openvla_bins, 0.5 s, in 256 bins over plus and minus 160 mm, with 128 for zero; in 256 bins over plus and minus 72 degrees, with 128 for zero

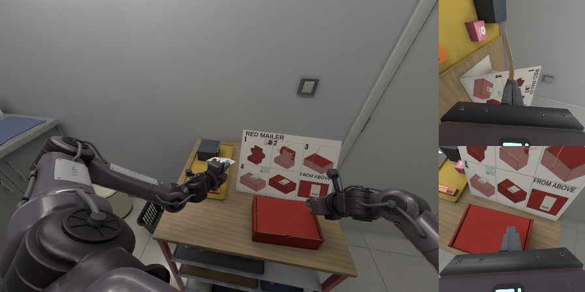R 324 206 642, -13 29 95, 98 -13 17, 0. L 32 81 753, 51 -30 80, 14 -89 -42, 0. Base. Head 40 38. Camera 1570, 0 -79 -62

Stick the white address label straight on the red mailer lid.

130 126 129 127 128 128 0 175 183 62 127 161 153 0 128 128 128 128 128
